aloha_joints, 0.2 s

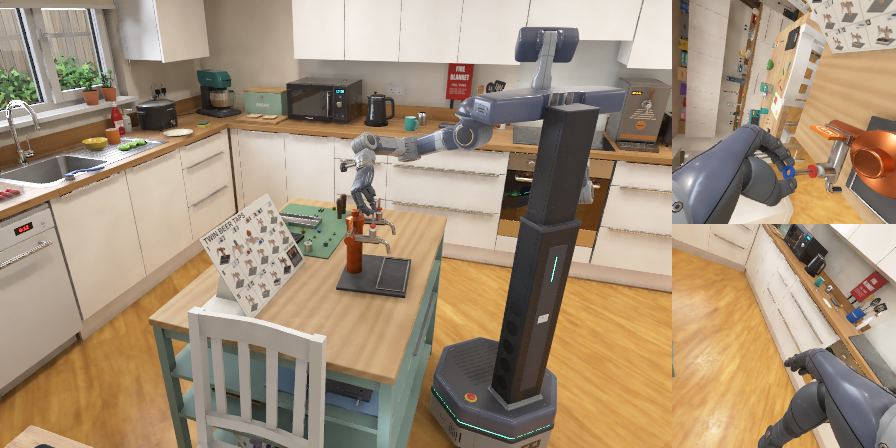R joints 95 24 -43 122 46 -105 -24, 330 -404 256, 0 0 -100, 100 0 0, 96, tips 15 -12 123, 21 106 124, 4 106 125, -13 107 122, -28 104 102. L joints 23 69 77 96 -104 -70 1, 58 594 292, -45 -31 -84, 58 -81 -1, 13, tips 14 -29 125, 24 -56 126, 6 -57 126, -10 -43 56, -22 -42 51. Torso joints 688. Base. Camera -1194 1183 877, 85 -32 -42, -35 -94 0
[0.408, 1.196, 1.351, 1.683, -1.817, -1.222, 0.026, 0.13, 0.014, -0.029, 0.125, 0.024, -0.056, 0.126, 0.006, -0.057, 0.126, -0.010, -0.043, 0.056, -0.022, -0.042, 0.051, 1.652, 0.422, -0.751, 2.137, 0.801, -1.839, -0.414, 1.00, 0.015, -0.012, 0.123, 0.021, 0.106, 0.124, 0.004, 0.106, 0.125, -0.013, 0.107, 0.122, -0.028, 0.104, 0.102, 0.688, 0.000, 0.000, 0.000]

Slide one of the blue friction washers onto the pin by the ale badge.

[0.407, 1.180, 1.348, 1.663, -1.834, -1.231, 0.040, 0.00, 0.016, -0.039, 0.123, 0.023, -0.053, 0.124, 0.006, -0.050, 0.122, -0.011, -0.043, 0.055, -0.021, -0.042, 0.051, 1.653, 0.422, -0.751, 2.137, 0.801, -1.839, -0.415, 1.00, 0.015, -0.012, 0.123, 0.021, 0.106, 0.124, 0.004, 0.106, 0.125, -0.013, 0.107, 0.122, -0.028, 0.104, 0.102, 0.688, 0.000, 0.000, 0.000]
